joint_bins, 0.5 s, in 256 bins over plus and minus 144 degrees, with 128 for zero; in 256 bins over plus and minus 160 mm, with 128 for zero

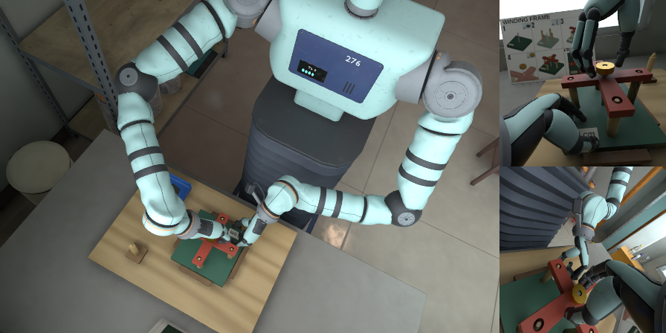R joints 63 40 -74 77 131 -72 -56, 448 -90 142, -1 -2 -100, -37 93 -1, 42, tips 12 12 104, 17 67 105, 4 66 105. L joints 30 19 -68 97 15 -75 140, 390 -48 63, 11 -58 -81, -93 -34 12, 18, tips 13 -18 104, 13 -61 105, 5 -37 62. Torso joints 338. Base. Camera 677 43 1041, -45 -14 -88, -46 88 10

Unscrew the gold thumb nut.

126 136 123 149 76 152 200 132 128 128 128 128 128 128 128 128 128 128 128 128 128 128 128 128 62 128 128 128 128 128 128 128 128 128 127 128 128 128
